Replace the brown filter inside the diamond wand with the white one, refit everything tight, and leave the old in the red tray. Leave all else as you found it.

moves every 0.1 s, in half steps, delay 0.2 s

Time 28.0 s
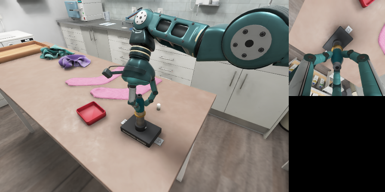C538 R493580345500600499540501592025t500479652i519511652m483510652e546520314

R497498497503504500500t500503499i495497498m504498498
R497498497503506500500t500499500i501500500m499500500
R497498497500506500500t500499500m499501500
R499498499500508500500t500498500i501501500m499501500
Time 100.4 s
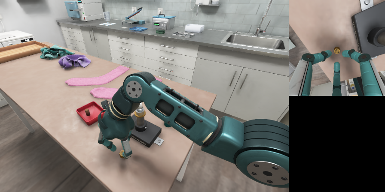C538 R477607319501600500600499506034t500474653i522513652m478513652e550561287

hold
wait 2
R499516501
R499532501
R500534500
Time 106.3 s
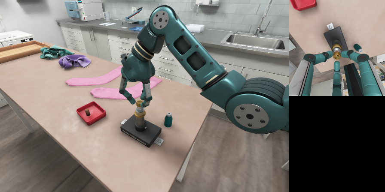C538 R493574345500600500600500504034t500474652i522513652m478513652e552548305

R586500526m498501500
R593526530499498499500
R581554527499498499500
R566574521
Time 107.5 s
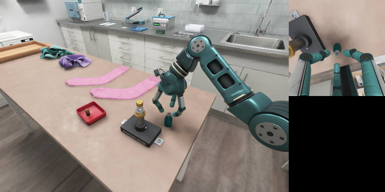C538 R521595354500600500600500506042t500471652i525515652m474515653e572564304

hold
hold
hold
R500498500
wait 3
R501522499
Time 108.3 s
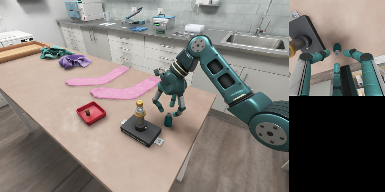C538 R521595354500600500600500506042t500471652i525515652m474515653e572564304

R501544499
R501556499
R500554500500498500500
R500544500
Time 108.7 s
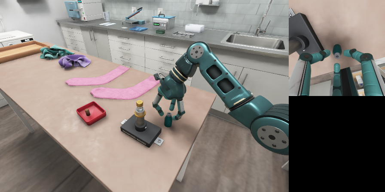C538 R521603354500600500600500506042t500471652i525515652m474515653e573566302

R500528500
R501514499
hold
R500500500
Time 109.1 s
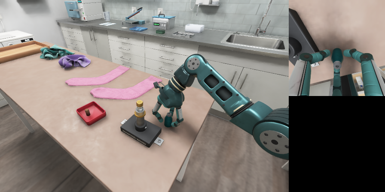C538 R521610354500600500600500507042t500471652i525515652m474515653e574567301

hold
Rt500502501i499499501m503498500
Rt500504501i497498501m505497500
Rt500505500
Rt500506500i495497500m505497500
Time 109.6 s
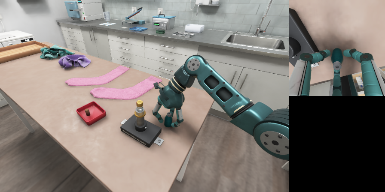C538 R521610354500600500600500507037t500473653i524514653m477513653e574567301

Rt500506500i495497500m505497500
Rt500505500i495497500m505497500
Rt500501500i499499500m502499500
Rt500507497i491495496m508495496
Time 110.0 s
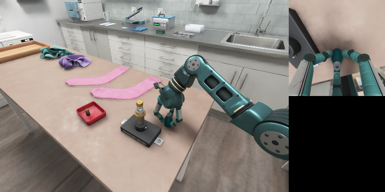C538 R521610354500600500600500507029t500478653i521512654m481511653e574567301

Rt500514493i482490490m516491490
Rt500519490i476486486m522487486
R500498500t500518491m521488488
R500482500i477487487m520489489
R500460500500496500500t500515493i480488489m516491491
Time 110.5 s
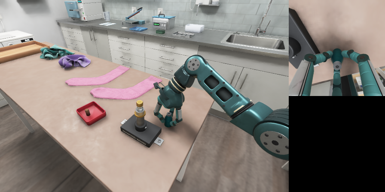C538 R521610354500600500600500507026t500479652i520512653m483510651e574567301

R496432499500486500500t500512495i483490492m513493494
R491410497500478500500
R484398496500472500500i482489491m514492493
R477396492499470499500t500514494i481489490m516491492
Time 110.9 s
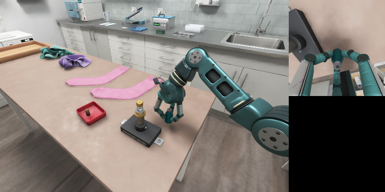C538 R520596354499600500599501516026t500479652i520512653m483510652e571563305

R461400488499468499500t500516493i479488488m518490490
R447408483500466500500
R431424477500464500500
R420442474500464500500
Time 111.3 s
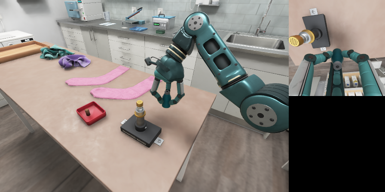C538 R512575351500600500592500540026t500479652i520511653m483510652e562550312

R420466474500464500500
R429488477500464500500
R451510484500470500500
R476522494500478500500t500517492i479487488m519490490
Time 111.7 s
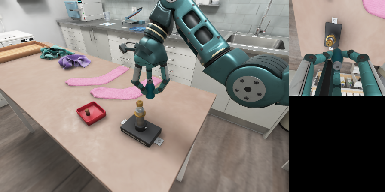C538 R495566345500600500577500563026t500479652i520511653m483510652e550536313

R493516499i478486487m520489489
R500504500i478486487m520489489
R501500501500500503500i478486487
R500500500
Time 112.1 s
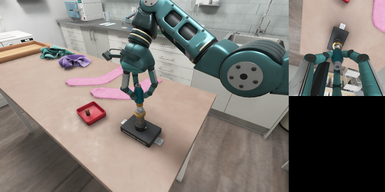C538 R492569345501600500571499571026t500479652i520511653m483510652e548533312

hold
hold
R500506500500496500500
R503512500500492500500i478486486m519490489
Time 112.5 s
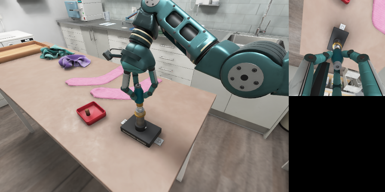C538 R492570345499600500570500571026t500479652i520511653m483510652e548534312

R501518501500484500500i478486486m519490489
R500520500500476500500i478486486m519490489
R500520500500472500500i478486487m519490489
R500522500500474500500i478486487m519490489
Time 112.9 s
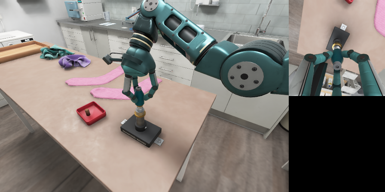C538 R492574345499600500559500580026t500479652i520511652m483510652e548532313

R500522500500474500500i478486487m519490489
R500518500500476500500i478486487m519490489
R500516500501480499500i478486487m519490489
R500512500500486500500i478486487m519490489
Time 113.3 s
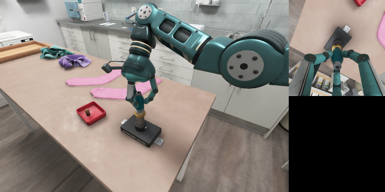C538 R492578345500600500543500590026t500479652i520511652m483510652e546527314

R500506500500492500500i478486487
Ri478486487m520489489
R499504499i478486487m519490489
Ri478485487m519490489
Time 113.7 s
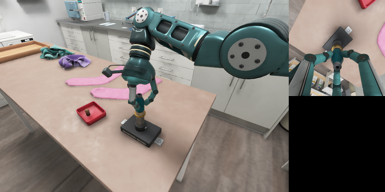C538 R492579345500600500539500592026t500479652i520511652m483510652e545524314

Ri478485487m520490489
R499504499500504500500i478485487m520490489
R499504499500516500500i478485487m519490489
R499504499499534499500i479485487m520490489
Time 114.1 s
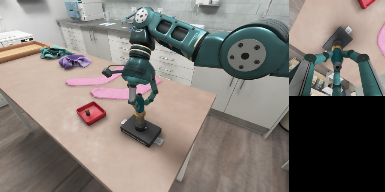C538 R492579345499600500541500591026t500479652i520511652m483510652e546525314

R500504500499562499500i479485487m520490489
R500504500500584500500i479485487m520490489
R500504500501596499500i479485487m520490489
R500504500500602500500i479485487m519490489
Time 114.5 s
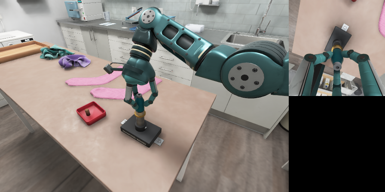C538 R492579345500600500573500568026t500479652i520511652m483510652e550538311

R500504500500602500500i479485487m519490489
R500504500500604500500i479485487m519490489
R500504500500604500500i479485487m519490489
R501504499500598500500i479485487m519490489
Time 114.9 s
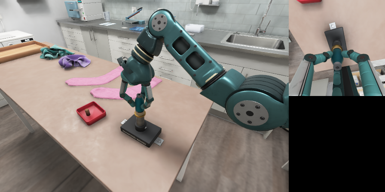C538 R492579345500600500599500489026t500479652i519511652m483510652e552550304

R501504499500564500500i479485487m519490489
Ri479485487
R503504500500506500500i479485487
Ri479485487
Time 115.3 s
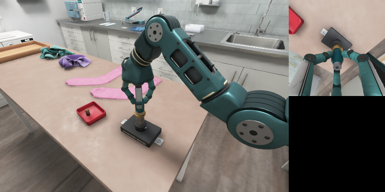C538 R492579345500600500589500454026t500479652i520511652m483510652e552554299

Rt500514493i483488490m516492492
R503502500500498500500t500506498i493495497m506497498
R501498499499496499500t500499500i501500500m499500500
R501498499499496499500t500499500
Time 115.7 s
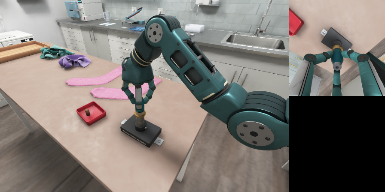C538 R492579345500600501589501454026t500479652i520511652m482510652e552554299

R501500501500494500500t500499500i501501500m499501500
R503500500500490500500t500498500i501501500m498501500
R501500499500482500500t500495500i504502500m496502500
R500500500500454500500t500495500m495503500
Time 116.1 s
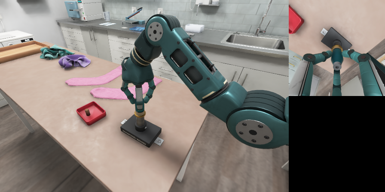C538 R492579345500600500591500459031t500476653i522513653m480511652e552553300

R500500500500420500500i502501500
R499498501499400501500
R500498503499394501500
R500500503500390500500
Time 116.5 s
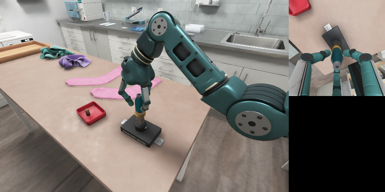C538 R492579345500600500598500520040t500471653i525514653m476514652e552549304

R499500501500392500500t500501500
R499498499499410501500
R499498499499430501500
R499500501500442500500
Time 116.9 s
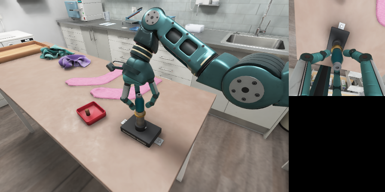C538 R492579345500600500564500577040t500472653i524514653m475514652e549535312

R500500500500448500500
R501500499500468500500
R500500500500488500500
R500500500
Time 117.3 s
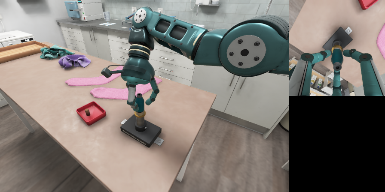C538 R492579345500600500533500594040t500472653i524514653m475514652e545521314

hold
hold
R500500500500504500500t500503500i497498500m502499500
R500500500500506500500t500506500i495497500m504498500
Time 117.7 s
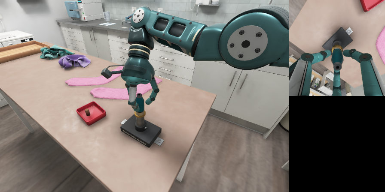C538 R492579345500600500532500595040t500472653i524514653m475514652e544520314

R500502500500506500500
R500502500500506500500t500506500i495497500m504498500
R500500500500506500500t500506500i499500500m504498500
R500500500500512500500t500501500m504498500
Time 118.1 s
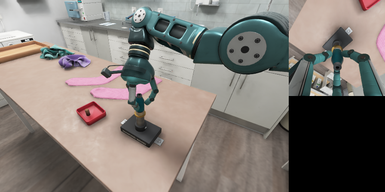C538 R492579345500600500537500593030t500478653i520512653m479512653e545523314

R500500500500528500500t500506497i491495496m508496497
R501500501500546500500t500511494i484491492m514492493
R501502501500570500500t500513494i482490491m515491492
R501500501500588500500
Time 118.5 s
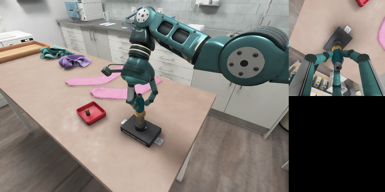C538 R492579345500600500560500580027t500480652i520511653m481511652e547531313

R503500500500594500500t500513494i482489490m516491491
R503500500500596500500t500515493i479488489m518490490
R503500500500596500500t500517492i477487487m520489488
R501500499501596499500
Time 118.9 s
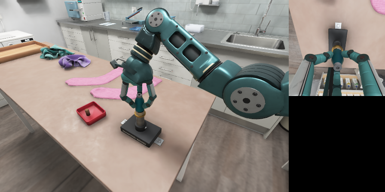C538 R492579345500600500595500530026t500480652i520511652m481511652e552546307

R503500497501596499500
R503498497500590500500t500516492m520489489
R503498497500556500500
R503498497501520499500
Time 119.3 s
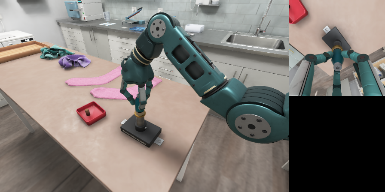C538 R492579345500600500592500461026t500480652i519511652m481511652e552553300

hold
hold
R503498497499498499500t500512494i483490491m515492492
R503498497499494499500t500504499i494496498m505497498
Rt500499500i501500500m499500500
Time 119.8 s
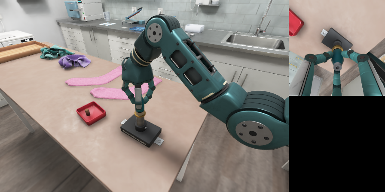C538 R492579345499600500588500453026t500480652i520511652m481511652e552554299

R503498497501492499500t500499500
R503500497501488499500t500499500i501501500m499501500
R501500499499480499500t500498500i502501500m498501500
R501500499499450499500t500495499i504502499m496503500
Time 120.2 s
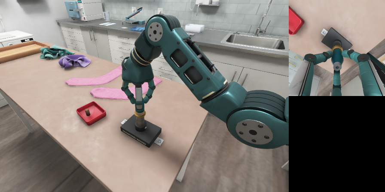C538 R492579345500600501591500459030t500478653i521512653m480512652e552553299

R501500499500416500500t500494499
R501500501500398500500
R500500503499392501500t500498500i501500500
R499500501499390501500
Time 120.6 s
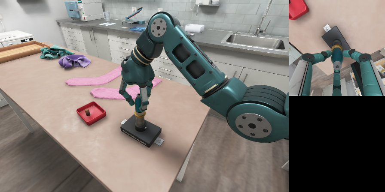C538 R492579344501600500600499502039t500473652i524514652m476514652e552549305

R499498501499394501500
R499498501500414500500
R500498500500434500500
R500500500500444500500
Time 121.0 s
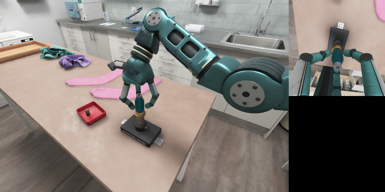C538 R492579345500600500564500577040t500472652i525514652m476514652e548535312

R500500500500448500500
R499500499500468500500
hold
hold
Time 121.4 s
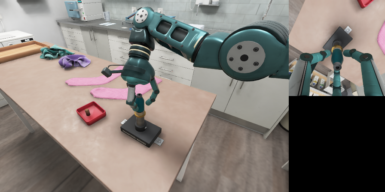C538 R492579345500600500534500594040t500472652i525514652m476514652e544520314

R500500500500500500500
hold
hold
R500500500500502500500t500502500i498499500m502499500
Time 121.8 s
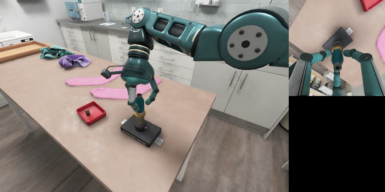C538 R492579345500600500532500595040t500472652i525514652m476514652e544520314

R500500500500506500500t500504500i496498500m504498500
R500500500500506500500
R501500501500506500500t500504500i496498500m504498500
R500500500500508500500t500504500i496498500m504498500
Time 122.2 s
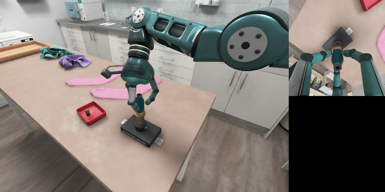C538 R492579345500600500535500594035t500474652i523513652m478513652e545522314

R501500499500512500500t500504500m504498500
R500500500500526500500t500504500i501500500m499500500
R500502500500546500500t500502499i496498498m504498498
R500502500500570500500t500508496i488493494m512493494
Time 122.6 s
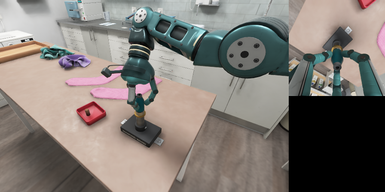C538 R492579345500600500546500589029t500478652i521512653m480512653e546527313

R500500500500588500500t500514493i480489489m520488489
R501500499500594500500t500516492i478488488m522488488
R501500499500596500500t500515493
R501500499500596500500
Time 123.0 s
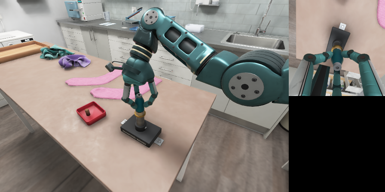C538 R492579345500600500588500547026t500479651i519511651m482511652e551543308

R501498499500596500500
R501498499500596500500
R500500497501588499500
R500498497501556499500
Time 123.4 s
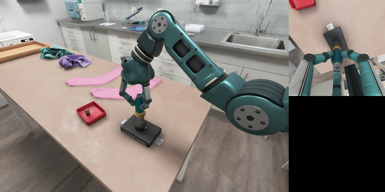C538 R492579345500600499599500485025t500479651i519511651m482511652e553552302

hold
hold
hold
R501498499500498500500t500508497i489494495m511494495
